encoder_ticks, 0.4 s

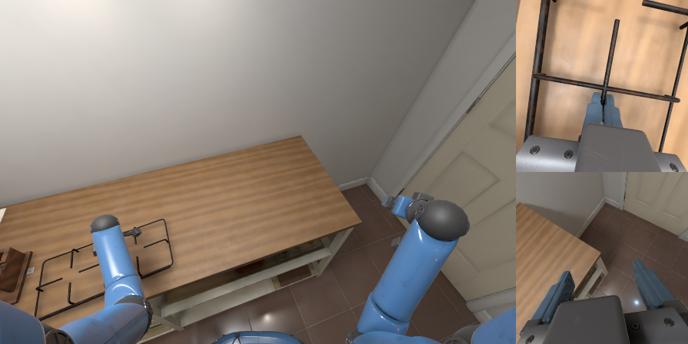R joints 28 2 143 0 -105 0, 440 -405 359, 57 -30 -77, -47 -88 0, 86. L joints 36 14 73 -19 -83 79, 405 545 47, -13 31 -94, 92 40 0, 6. Torso joints 839. Base. Head 0 50. Camera 108 1 911, 64 0 -77, 0 -100 0
2366,2070,3672,2048,858,2050,86,2461,2208,2881,1830,1104,2948,6,839,0,0,2048,2049,2617

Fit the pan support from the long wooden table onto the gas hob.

2367,2070,3672,2049,859,2050,86,2456,2199,3041,1824,963,2886,0,839,0,0,2048,2051,2616
